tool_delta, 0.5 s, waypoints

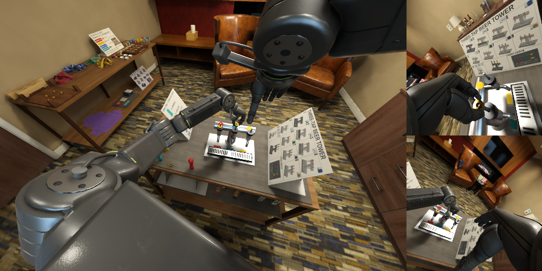R 126 204 258, 0 100 0, 49 0 87, 81, tips 13 -10 103, 18 89 104, 3 90 105, -11 90 102, -24 88 86. L 180 512 508, 0 100 0, -93 0 -38, 15, tips 12 -22 105, 20 -49 106, 5 -51 105, -8 -36 47, -18 -35 43. Base. Camera 774, 0 77 64, 100 0 0

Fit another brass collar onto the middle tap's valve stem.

R500500500 L500499512501500500485t502490498i499506498m500504498r500501500l500500500 B500500500
